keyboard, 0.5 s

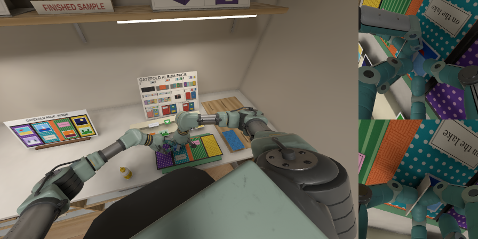R 4 662 362, -10 99 -2, -97 -10 -23, 0, tips 0 -9 131, 5 5 131, -6 5 131. L -42 639 351, 72 67 17, -12 37 -92, 15, tips 0 15 147, 13 -8 147, -13 -8 147. Base. Head -29 49. Camera 685, 0 75 66, 100 0 0

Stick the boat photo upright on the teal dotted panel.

R> z3 L> d10 f12 w2
